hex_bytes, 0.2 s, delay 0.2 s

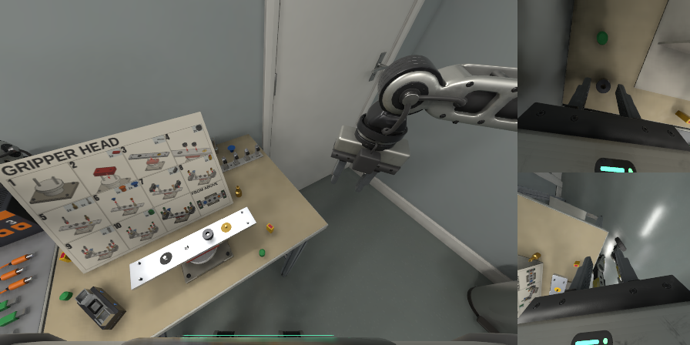R 200 307 242, 0 100 0, 91 0 -42, 42. L -582 483 311, 15 98 9, 52 0 -85, 46. Base. Head 0 49. Camera 1359, 0 75 66, 100 0 0

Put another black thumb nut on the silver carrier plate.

8008008008008008009E080080080080080080094F800800800800800
